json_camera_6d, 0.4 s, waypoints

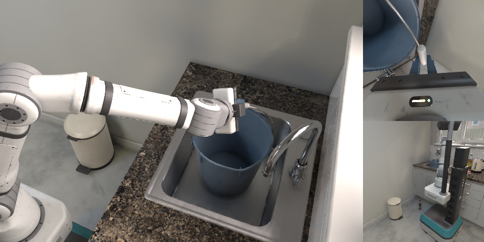R 160 -40 928, 52 -14 84, -8 -99 -12, 16. Camera 1673, -1 -64 -77
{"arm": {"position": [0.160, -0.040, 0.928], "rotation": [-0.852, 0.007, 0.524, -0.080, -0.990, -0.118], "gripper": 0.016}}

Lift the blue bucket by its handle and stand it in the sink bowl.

{"arm": {"position": [0.160, -0.039, 0.929], "rotation": [-0.852, 0.006, 0.523, -0.079, -0.990, -0.119], "gripper": 0.040}}
